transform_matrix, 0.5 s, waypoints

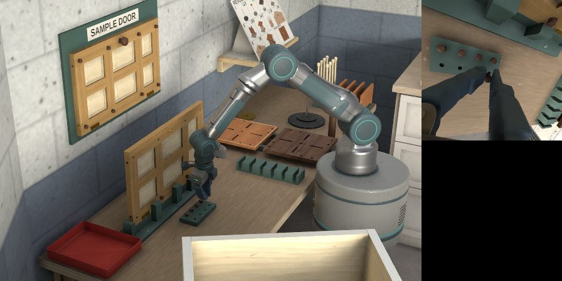R 502 304 71, 9 -26 -96, -5 -97 25, 12. Base. Camera -473 2214 1310, 40 -81 -43, -90 -45 0
matrix: 0.994 -0.051 0.092 0.502 -0.026 -0.966 -0.258 0.304 0.102 0.254 -0.962 0.071; gripper: 0.012
base: 0.000 0.000 0.000

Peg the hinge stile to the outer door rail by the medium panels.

matrix: 0.748 -0.121 0.652 0.539 0.073 -0.962 -0.262 0.409 0.659 0.244 -0.711 0.123; gripper: 0.009
